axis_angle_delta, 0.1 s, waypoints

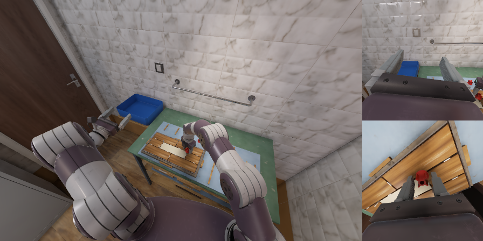R 495 60 76, 0 0 -100, -61 -79 0, 45. L 443 431 400, 98 -16 7, -14 -97 -21, 94. Base. Camera 23 18 826, 70 14 -70, 19 -98 0

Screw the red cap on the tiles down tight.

right position: -0.1 0.0 0.0; rotation: -0.04 -0.08 1.00 0.4
left position: 0.0 -0.1 0.0; rotation: 0.49 -0.87 0.03 0.1
base: 0.0 0.0 0.0
